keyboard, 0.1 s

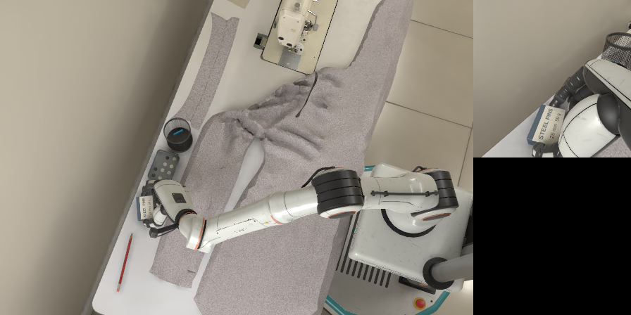R -266 1693 344, -57 82 -6, -12 0 99, 41, tips 21 21 176, 22 107 178, 9 62 98, -14 57 88, -30 56 79. Camera 1716, 0 96 28, 100 0 0

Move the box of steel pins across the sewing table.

> x15 middle 0 0 -2 ring 0 0 -1 little 0 1 -2
